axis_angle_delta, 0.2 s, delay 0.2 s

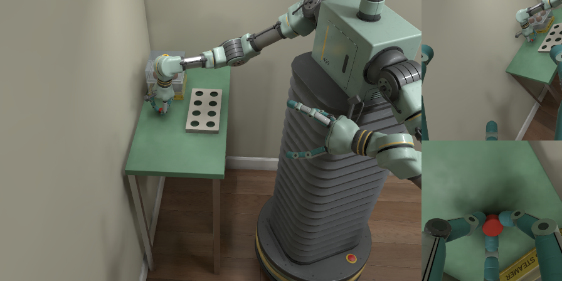R 583 -458 21, 14 -10 -99, -7 -99 9, 20, tips 0 -17 146, 16 9 146, -16 9 146. L 366 249 483, 51 -83 -21, -86 -48 -17, 142, tips 0 82 147, 71 -41 147, -71 -41 147. Base. Camera 836 913 1217, -23 -67 -71, -94 34 -1

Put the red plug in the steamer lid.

right position: 0.1 0.0 8.1; rotation: 0.13 -0.86 -0.49 0.1; gripper: 0.5; thumb: 0.0 0.7 -0.3; index: -1.0 -0.6 -0.4; middle: 0.8 -0.5 -0.4
left position: 0.0 0.0 0.0; rotation: 0.18 -0.98 0.02 0.1
base: 0.0 0.0 0.0
